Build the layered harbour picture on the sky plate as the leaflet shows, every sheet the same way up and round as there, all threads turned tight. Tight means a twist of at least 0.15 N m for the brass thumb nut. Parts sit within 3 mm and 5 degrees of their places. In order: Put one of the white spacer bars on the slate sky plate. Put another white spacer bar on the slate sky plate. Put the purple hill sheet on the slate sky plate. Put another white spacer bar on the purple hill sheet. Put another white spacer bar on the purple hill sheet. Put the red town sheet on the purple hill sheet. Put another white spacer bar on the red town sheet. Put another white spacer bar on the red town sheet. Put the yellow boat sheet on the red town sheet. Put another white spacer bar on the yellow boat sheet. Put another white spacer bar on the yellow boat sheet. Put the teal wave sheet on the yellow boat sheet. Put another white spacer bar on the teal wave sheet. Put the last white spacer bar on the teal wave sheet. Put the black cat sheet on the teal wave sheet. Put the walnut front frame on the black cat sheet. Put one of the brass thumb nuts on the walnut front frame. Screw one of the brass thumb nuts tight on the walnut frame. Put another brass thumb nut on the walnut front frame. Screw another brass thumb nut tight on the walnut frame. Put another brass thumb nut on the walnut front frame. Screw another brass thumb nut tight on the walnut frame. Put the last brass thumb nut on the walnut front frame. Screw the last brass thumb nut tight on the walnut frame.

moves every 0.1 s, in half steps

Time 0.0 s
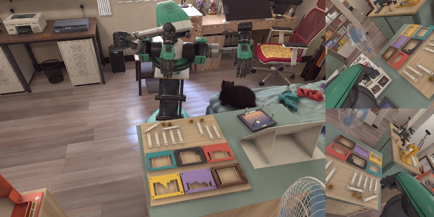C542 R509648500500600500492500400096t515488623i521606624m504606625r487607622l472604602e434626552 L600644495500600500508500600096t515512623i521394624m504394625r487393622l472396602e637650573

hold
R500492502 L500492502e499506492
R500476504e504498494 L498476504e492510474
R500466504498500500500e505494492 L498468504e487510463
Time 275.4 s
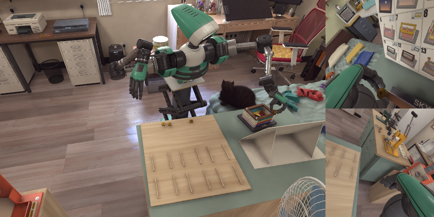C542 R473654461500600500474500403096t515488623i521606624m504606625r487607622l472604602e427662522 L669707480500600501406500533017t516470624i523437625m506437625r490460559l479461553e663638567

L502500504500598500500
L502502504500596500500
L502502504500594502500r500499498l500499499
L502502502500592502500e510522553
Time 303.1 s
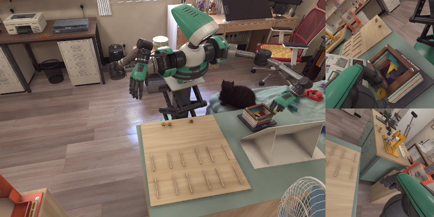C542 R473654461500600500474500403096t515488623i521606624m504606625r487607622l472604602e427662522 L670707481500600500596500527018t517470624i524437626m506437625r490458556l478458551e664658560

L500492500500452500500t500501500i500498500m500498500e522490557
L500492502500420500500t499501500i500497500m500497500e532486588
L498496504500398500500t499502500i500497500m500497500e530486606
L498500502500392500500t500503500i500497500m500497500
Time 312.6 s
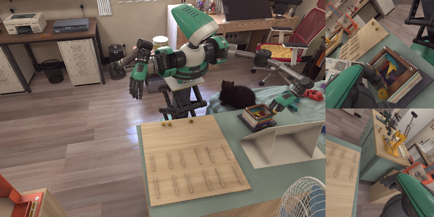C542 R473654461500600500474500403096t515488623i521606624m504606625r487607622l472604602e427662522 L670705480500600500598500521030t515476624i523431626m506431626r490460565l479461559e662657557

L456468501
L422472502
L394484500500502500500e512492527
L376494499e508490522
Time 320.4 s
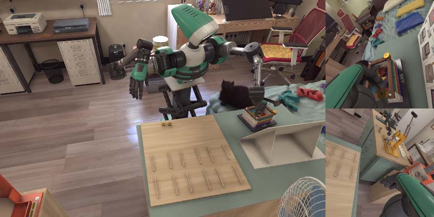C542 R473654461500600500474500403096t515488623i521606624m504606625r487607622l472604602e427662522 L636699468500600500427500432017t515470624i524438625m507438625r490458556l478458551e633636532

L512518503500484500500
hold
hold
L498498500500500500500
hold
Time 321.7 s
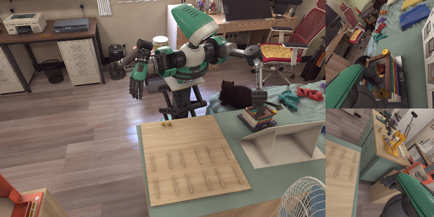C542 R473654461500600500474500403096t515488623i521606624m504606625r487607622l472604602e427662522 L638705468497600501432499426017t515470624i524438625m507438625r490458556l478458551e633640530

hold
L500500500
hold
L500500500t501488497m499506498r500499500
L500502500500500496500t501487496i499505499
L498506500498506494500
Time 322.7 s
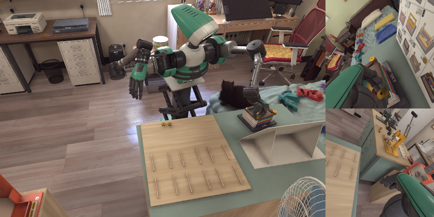C542 R473654461500600500474500403096t515488623i521606624m504606625r487607622l472604602e427662522 L638706468500600500404500471017t516470624i523438625m506438625r490457556l478458551e638634536

L502502502500614500500e555464566
L502502502502612500500
L502502502502606500500
L502502502500600500500e570520579
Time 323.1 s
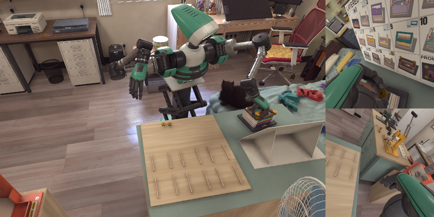C542 R473654461500600500474500403096t515488623i521606624m504606625r487607622l472604602e427662522 L637706468500600501412500548017t516470624i523438625m506438625r490457556l478458551e650629551

L502502502500596500500
L502502502500594500500
L502502500500594502500
L502502500502594502500t499488496m500505498e532524556
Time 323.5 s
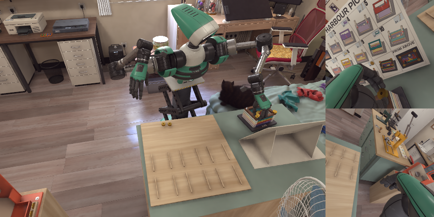C542 R473654461500600500474500403096t515488623i521606624m504606625r487607622l472604602e427662522 L637706468500600500462500593017t516470624i523438625m506438625r490457556l478458551e661636565

L502502500500590502500
L502502500500584502500
L502502500500582502500
L502502500500580502500e514560503
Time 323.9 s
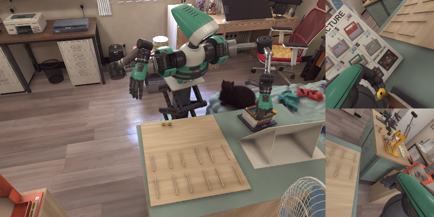C542 R473654461500600500474500403096t515488623i521606624m504606625r487607622l472604602e427662522 L638706468501600500522500597017t515470624i523438625m506438625r490457556l478458551e665641571

L502502500500582502500
L502502500502588500500
L500500500502594500500
L500500500502604502500
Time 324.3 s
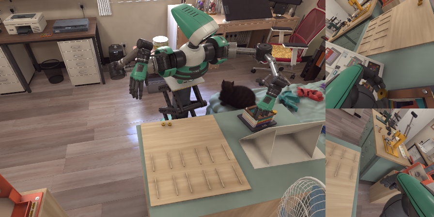C542 R473654461500600500474500403096t515488623i521606624m504606625r487607622l472604602e427662522 L638706468501600500570499572017t515470623i523438625m506438625r490457556l478458551e666652566

L500502500500614502500e459522409
L500500500500618500500
L500500498502620500500
L500500498502616500500
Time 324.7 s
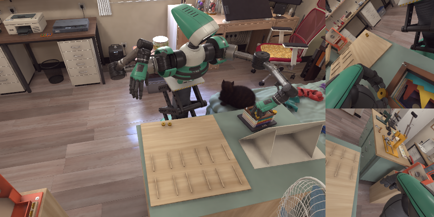C542 R473654461500600500474500403096t515488623i521606624m504606625r487607622l472604602e427662522 L638706468499600499599501487017t515470623i523438625m506438625r490457556l478458551e655656545

L498500498502608498500
L498498500502574498500
L498498500502534498500
Lt498488497
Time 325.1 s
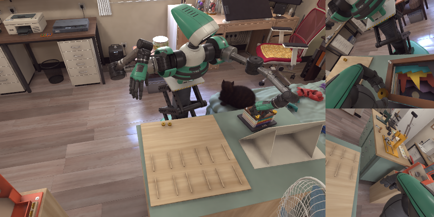C542 R473654461500600500474500403096t515488623i521606624m504606625r487607622l472604602e427662522 L638706468499600499584501446017t516470623i523437625m506438625r490457556l478458551e640657531

hold
Lt498489498m500504499
L500498500502500498500t500495499i500502500m500502500
Lt501500500i500499500m500500499
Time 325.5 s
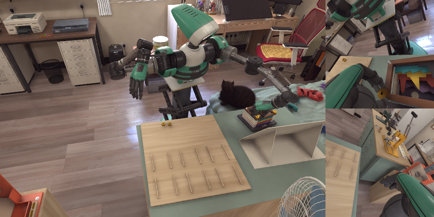C542 R473654461500600500474500403096t515488623i521606624m504606625r487607622l472604602e427662522 L638706468500600500584500446018t516471624i524437626m506438625r490457556l478458551e639657531

L502498502500474498500t501501500i500499500m500499500e532492522
L502500502500440498500t500501500i500498500m500498500
L504500502498410500500t500502499i500498500m500498500e592492584
L502500502498390502500t500503500i500497500m500497500
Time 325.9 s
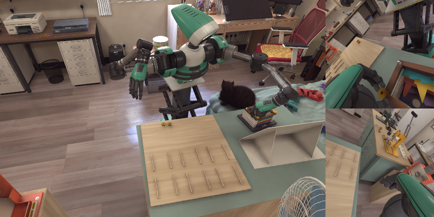C542 R473654461500600500474500403096t515488623i521606624m504606625r487607622l472604602e427662522 L638706468501600500599499489023t516473624i524434626m506435625r490457556l478458551e650656540

L502498504498382502500t500502500
L500496504498380502500t500500499i500498500m500498500e570484615
L498498502498384502500t499500500i500498500m500498500r500500503l500501501
L498498502496392502500m500498500r500500504l501502505e532466582
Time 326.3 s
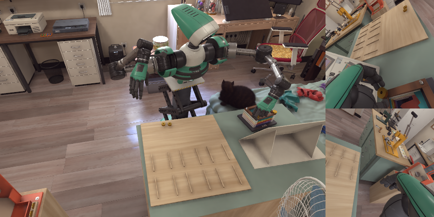C542 R473654461500600500474500403096t515488623i521606624m504606625r487607622l472604602e427662522 L638706468501600501575499566027t516474624i524432626m506432625r490457557l478459552e664653562

L500500502496400500500t499501501r500501503
L500498502498408500500r500502506l500501503e507454542
L498500500498414500500t500501500r500502504l500500502
L500498500498416500500r500500503
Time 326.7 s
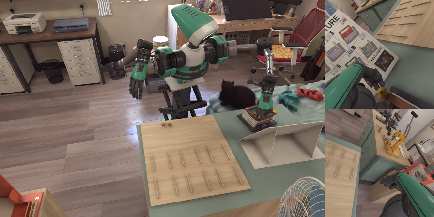C542 R473654461500600500474500403096t515488623i521606624m504606625r487607622l472604602e427662522 L638706468500600501520499598029t515475624i524431626m506431625r490459563l478461556e666644571

L498500500498416500500r500500502l501500502e498490496
Re500498500 L498500500498416498500e499514482
L500500498498406498500l500500502
L500498498500392498500r500501501l500500502
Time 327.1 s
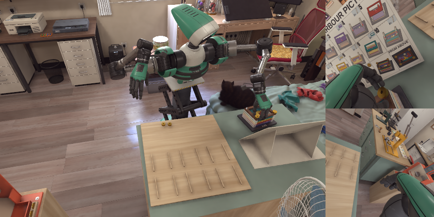C542 R474654461500600500474500403096t515488623i521606624m504606625r487607622l472604602e427661522 L638706469500600500466500594029t515475624i524431626m506431625r490459565l479461558e665644568

L498498498500382498500
L498498498500380498500r500501501e447484406
L498498498500380498500e435482402
L498500498500380498500e427488405
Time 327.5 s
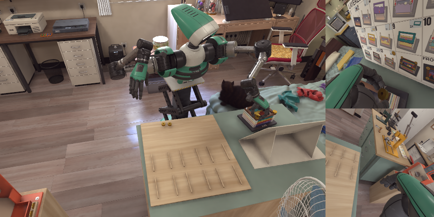C542 R473654461500600500474500403096t515488623i521606624m504606625r487607622l472604602e427661522 L638706468500600499404500527029t515475624i524431626m506431625r490460566l478461560e656640551

L498500498500380500500
L498500500502380500500e424508421
L498500502502380502500e419500430
L498498500502380500500e417506438
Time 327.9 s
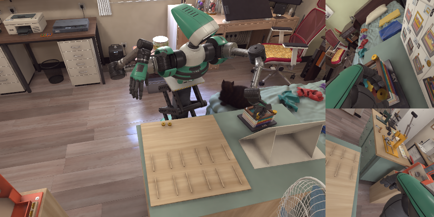C542 R473654461500600500474500403096t515488623i521606624m504606625r487607622l472604602e427661522 L638706468500600499417500444029t515475624i524431626m506431625r490460566l478461560e640641535

L498498498500386500500
L498504500500392500500e439536454
L500502500500422502500e450516472
L500498500500464500500
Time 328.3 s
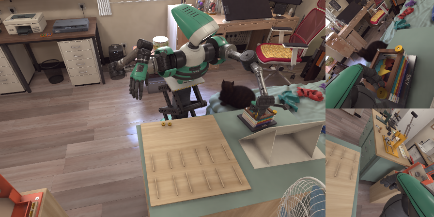C542 R474654461500600500474500403096t515488623i521606624m504606625r487607622l472604602e427661522 L638707467500600500469500405029t515475624i524431626m506431625r490460566l478461560e627646526

hold
hold
Li500502500m500501500
Lt500495501i500506500m500505500
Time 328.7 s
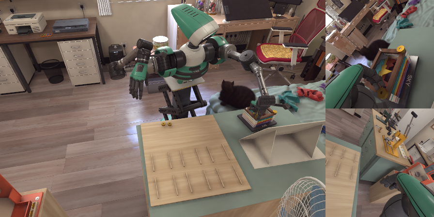C542 R473654461500600500474500403096t515488623i521606624m504606625r487607622l472604602e427661522 L638706468501600500470500405029t515475624i524432626m506431625r490460566l478461560e626646525

Lt500491501
L500498502t500496500i500506500m500505500
L500498502500504500500t500495500i500502500m500501500
L500500500500534500500t500495498i500503499m500502499
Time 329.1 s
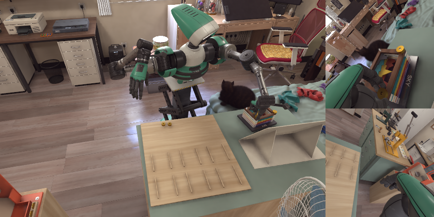C542 R473654461500600500474500403096t515488623i521606624m504606625r487607622l472604602e427661522 L638707468500600500466500406019t515470625i524437626m506435626r490460566l478461560e627645526

L500500500500568500500t501489497i499505498m500504498r500500497l501500498
L500498502500596500500t501487495i499507497m500506497e537440535
L500498502500612500500r500500497l501500497
L502498502502618500500i499507498m499507498r500500497e548440559
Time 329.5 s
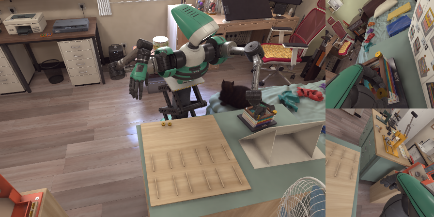C542 R473654461500600500474500403096t515488623i521606624m504606625r487607622l472604602e427662522 L637707468500600500413500451017t516469624i524438625m507436625r490460563l479461557e634635532

L502498504502618500500t500487497r500500497l501500498
L502500504502614500500m500505499r500500497l500500498e569480569
L502500504500610500500
L502500504500606500500r500499497l500500498
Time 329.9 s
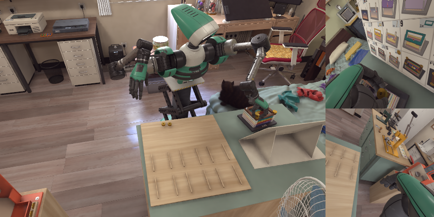C542 R473654461500600500474500403096t515488623i521606624m504606625r487607622l472604602e427661522 L637706468500600500405500531017t516470625i524439625m506437625r490460560l479461555e647629546

L502500504500600500500e570520579
L504502502502596500500r500499498l500499498
L504502502500594500500
L504502502500594502500t499487496r500499498l500499498e541524567
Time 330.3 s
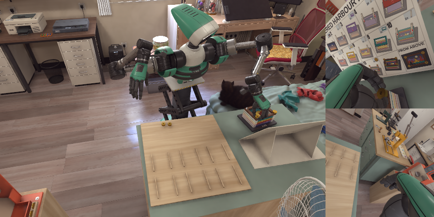C542 R473654461500600500474500403096t515488623i521606624m504606625r487607622l472604602e427661522 L637706468501600500447500585016t516469625i524438625m507437625r490459558l478460552e659634562

L504502502500592502500
L504502502500588502500
L506500502500584502500m499506497r499498499l500499499
L504500500502582502500
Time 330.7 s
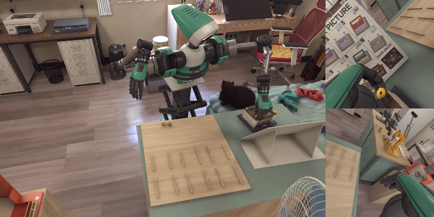C542 R473654461500600500474500403096t515488623i521606624m504606625r487607622l472604602e427662522 L638706468501600500508500600016t516469624i524438625m506436625r490458556l478459551e665640571

Re498500500 L504502500502582502500e514558499
L504500500500584502500
L504500500500590504500
L504500500502596502500
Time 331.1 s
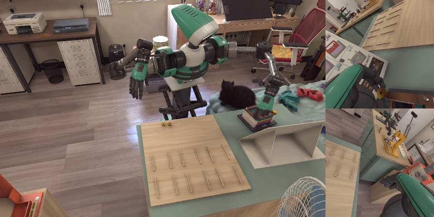C542 R473654461500600500474500403096t515488623i521606624m504606625r487607622l472604602e427662522 L638706468501600500565499576016t516468624i524438625m506436625r490457556l478458551e666650569

L504500498502604502500e473528426
L502500498502612502500
L502500498502618502500
L502500498504620502500
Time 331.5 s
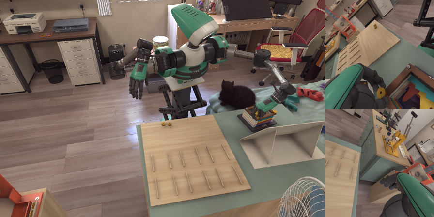C542 R473654461500600500474500403096t515488623i521606624m504606625r487607622l472604602e427661522 L639707468501600499600499505016t516468624i524437626m506436625r490457556l478458551e659656551

L500498498504614502500e401504383
L498498498504604502500
L498498500502570500500
L498498500502530500500t498489497i498509498
